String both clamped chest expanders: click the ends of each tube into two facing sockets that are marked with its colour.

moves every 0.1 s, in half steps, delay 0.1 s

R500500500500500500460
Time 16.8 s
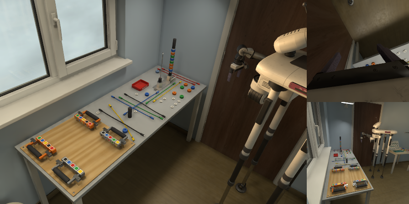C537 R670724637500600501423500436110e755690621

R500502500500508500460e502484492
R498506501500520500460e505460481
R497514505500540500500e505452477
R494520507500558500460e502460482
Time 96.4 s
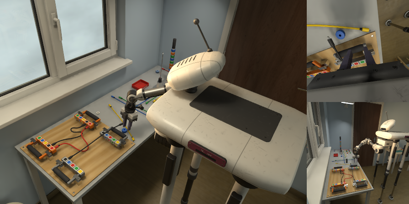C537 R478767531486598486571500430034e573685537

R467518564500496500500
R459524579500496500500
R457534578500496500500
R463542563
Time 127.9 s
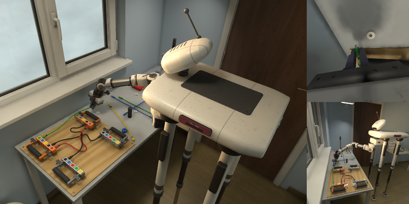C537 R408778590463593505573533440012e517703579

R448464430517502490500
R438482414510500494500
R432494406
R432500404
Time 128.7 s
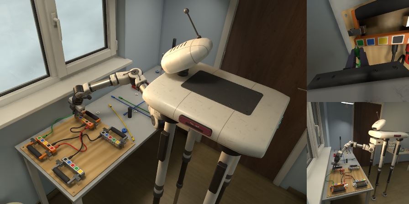C537 R384772557472594518575534444012e484695566

R488552483
R500536500
hold
hold
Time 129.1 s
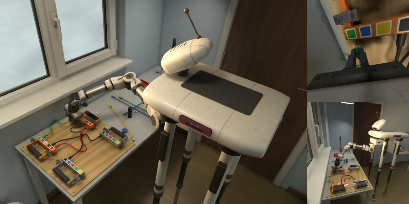C537 R382781553471594518575534444012e482699565

hold
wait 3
R506506510
R512510519
R515510524
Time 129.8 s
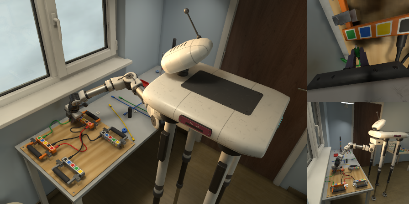C537 R383781554471594518575534444012e483700566

R513504522
R515502524
R520500536502502499500
R523500542505504497500
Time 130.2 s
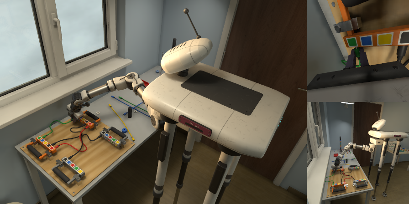C537 R384782557470594516576534444012e486700568

R527500550508506494500
R526500549
R524500545
R514500528507504497500
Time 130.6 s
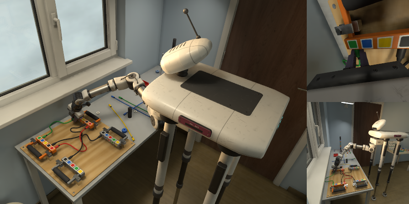C537 R385782558470594516576533444012e486700568

R508498518505504497500e497488497
R503498507502504499500
R499498498502502499500
R499498498
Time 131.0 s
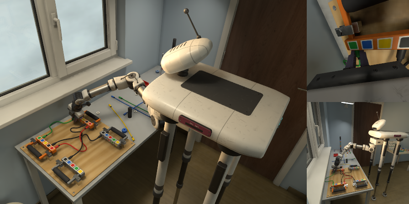C537 R385782558470594516575534443012e486699568

hold
hold
R500498500500500500510
R499498498500500502509
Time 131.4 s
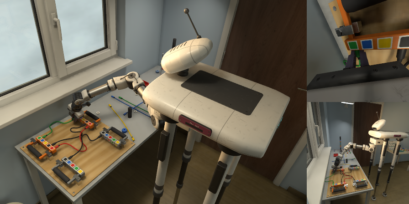C537 R385782558471594518575534443012e485699568

R499496498
hold
hold
hold
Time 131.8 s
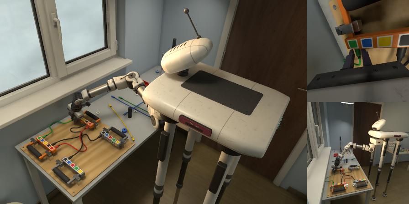C537 R385782557470594517575534443021e485699567

R500502500
hold
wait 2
R507476496
R520452494500500498503
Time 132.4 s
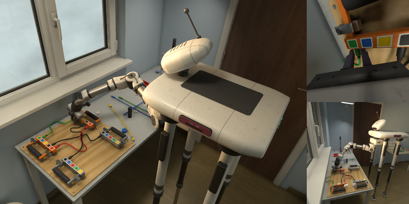C537 R385782557470594517575534443021e486698568

R550434507499500498500
R580436527497500495500
R605456551495500495500
R618480567496500493500
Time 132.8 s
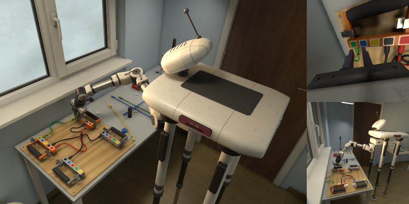C537 R393771559472594517576533443024e494691571

R624498576494500490500
R624500576494500490500
R624502576494502490500
R624504576496502491500
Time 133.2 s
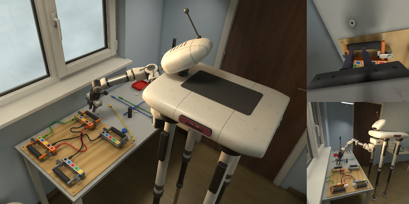C537 R420768575477596513577526442024e523687577

R624510576496500491500
R624514576494500492500
R624514576494500492500
R622514576496500491500
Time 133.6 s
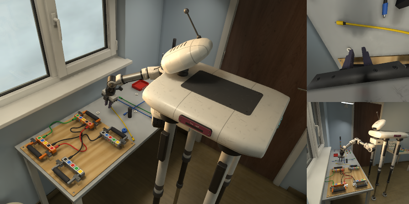C537 R445770590482598510578520441024e544687576

R622514576496500491500
R622514576496500491500
R622512576496500493500
R622512576496500493500
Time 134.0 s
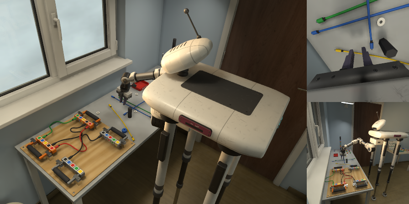C537 R470773605488599507579514441024e560688572

R622512574494502490500
R622514576496502491500
R621514573496500491500
R622512576496500493500
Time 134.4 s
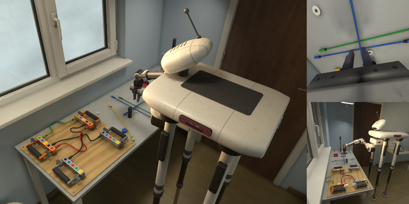C537 R491775619493600504580508440024e568690570

R621510573496500493500
R615512570496500493500
R592510554497500493500
R565506540499500494500
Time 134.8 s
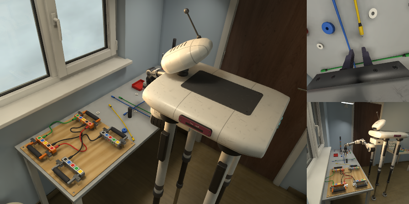C537 R518778635498600500580502440024e573694568

R534502522
hold
R500500500500500500500
R498500500
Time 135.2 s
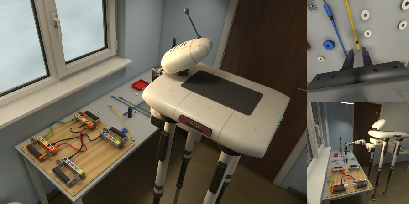C537 R524779639500600500580500440024e573695568

hold
hold
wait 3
R500514500
R500530498
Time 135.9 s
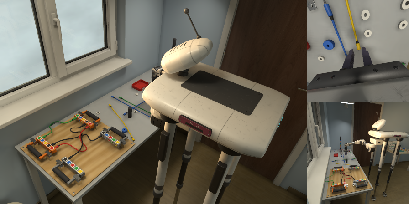C537 R524779639500600500580500440024e573695568

R500546498
R500552500
R500548500
R500540500
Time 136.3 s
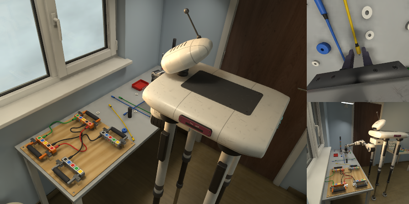C537 R524789639500600500580500440024e572701569

R500520500
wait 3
R500502500500500500476
hold
hold
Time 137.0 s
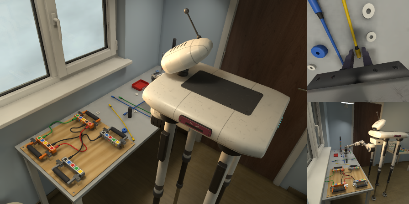C537 R524791639500600500580501440024e572702569

hold
hold
hold
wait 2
R497478495
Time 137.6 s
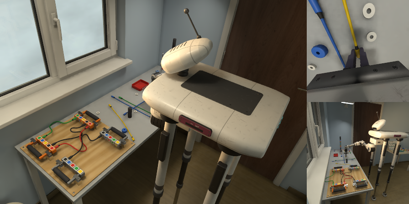C537 R524791639499600501580501440012e572702569

R494450490
R487406485
R484378480
R481362477
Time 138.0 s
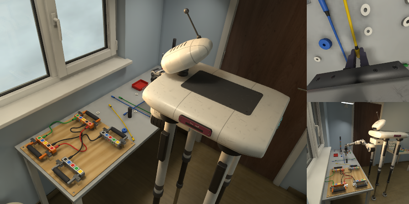C537 R522775636500600501580501440012e574692567

R481360475
R483360476e503432480
R481358477e501440480
R481360475e502458484
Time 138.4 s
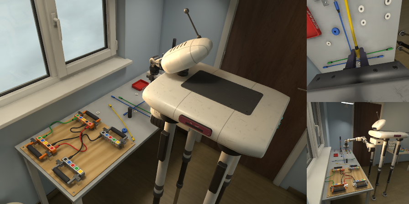C537 R519750632500600501580500440012e575680563

R481362475e500474490
R481362475e496476493
R481362475498500500500e486474497
R470364468498500501500e479478503
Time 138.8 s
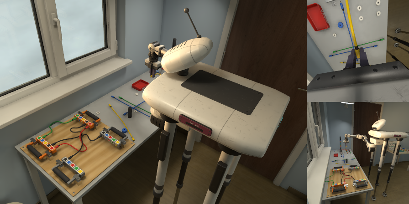C537 R514719626500600501580500440012e574672560

R457376463e471486510
R428406448497500503500e466492515
R402442434497500503500e459492517
R384474424497500505500e457492519
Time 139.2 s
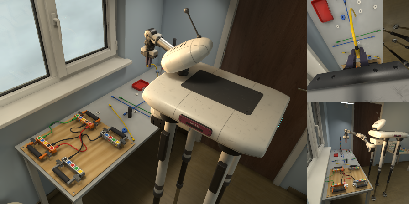C537 R504700618498600500580501440012e570670562

R378490422497500505500
R377498422494500507500
R377500422494500507500e441504525
R376502424496500507500e434506526
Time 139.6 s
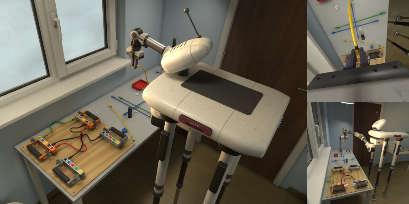C537 R480697603495600497580502440012e561668565

R376500424496500507500
R377500422496500507500
R377498422496500507500
R377500422496498507500
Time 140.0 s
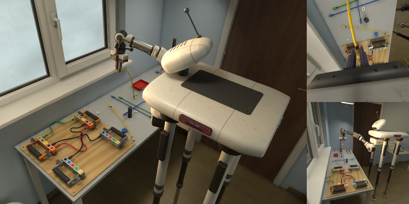C537 R452698585490599494580504440012e542667570

R377498422496498507500
R377500422496500507500e401506504
R378500422496500507500e392524506
R378500422496500507500e390522497
